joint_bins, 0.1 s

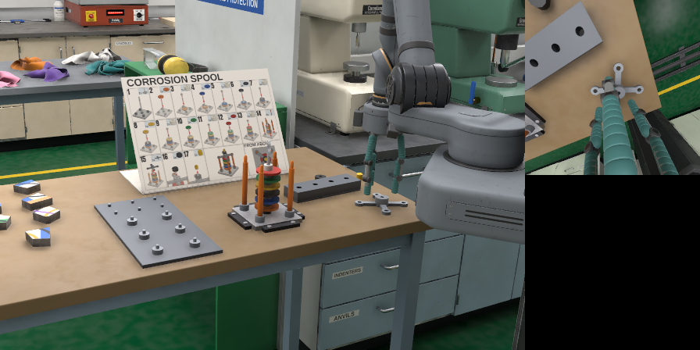R joints 22 42 26 146 2 9 -48, 307 -256 851, 1 1 -100, -38 -92 -1, 66. Torso joints 754. Camera -2 1298 1401, 34 -88 -32, -93 -37 3

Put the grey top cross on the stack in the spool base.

127 131 131 125 121 128 137 132 128
